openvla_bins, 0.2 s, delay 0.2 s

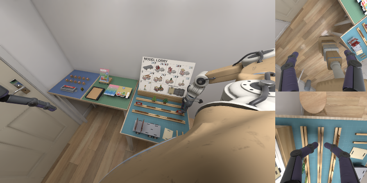R 354 140 725, 0 67 74, -25 72 -65, 16, tips 0 -16 146, 0 16 146. L -346 87 274, 0 67 74, 81 -44 39, 126, tips 0 75 146, 0 -74 147. Base. Head -36 48. Camera 1568, 0 -67 -75

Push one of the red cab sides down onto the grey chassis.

128 128 128 128 128 128 31 128 128 128 128 128 128 128 128 128 128 128 128 255 128 128 128 128 128 128 128 128 128 128 128
